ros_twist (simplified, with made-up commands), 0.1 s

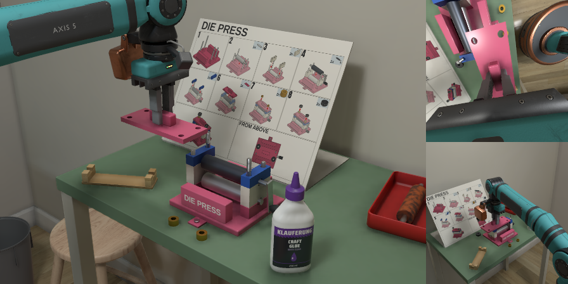R 563 -253 199, 0 1 -100, -97 26 0, 18. Camera -274 -767 578, 82 40 -41, 43 -90 -1

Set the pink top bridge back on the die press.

twist: {linear: {x: 0.091, y: -0.208, z: -0.045}, angular: {x: 0.00, y: 0.00, z: 0.00}}
gripper: {position: 0.010}
